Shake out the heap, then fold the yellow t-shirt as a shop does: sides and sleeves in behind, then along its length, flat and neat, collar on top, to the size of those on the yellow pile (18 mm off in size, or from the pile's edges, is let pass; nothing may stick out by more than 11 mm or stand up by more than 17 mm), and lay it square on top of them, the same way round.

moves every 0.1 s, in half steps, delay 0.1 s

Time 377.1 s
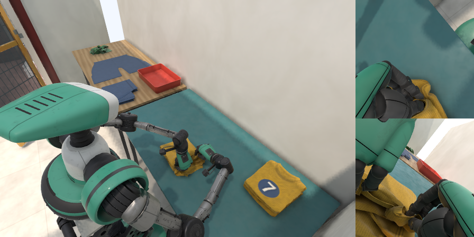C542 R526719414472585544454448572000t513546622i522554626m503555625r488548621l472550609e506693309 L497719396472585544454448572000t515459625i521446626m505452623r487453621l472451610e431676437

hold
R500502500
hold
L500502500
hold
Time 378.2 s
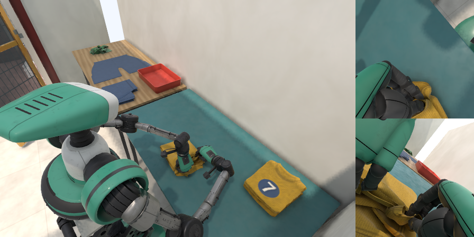C542 R527720414471584547455445570000t513546622i522554626m503555625r488548621l472550609e505694310 L498720395471584546455446571000t515459625i521446626m505452623r487453621l472451610e432676435

R507506501503500501500 L505506497e511482499
L503504496
R502502499
hold
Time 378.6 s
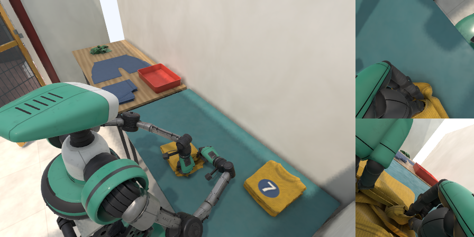C542 R529721414470582549456443569000t513546622i522554626m503555625r488548621l472550609e505694311 L499721394470583547456444570000t515459625i521446626m505452623r487453621l472451610e435672434

hold
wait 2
Rt506527485i497479490m501490495 Lt505464480i498522490m500506497
R501500497t504516492i498488494m501496497r499505501l499505501 L503500496t503476488i499513494m500499499r500495501l499495500e506486504
R504500494t502496500i499502499m501505500r499514501l499512501 L504500494t501498497i500498498m500489501r499486501l498485501e511480504
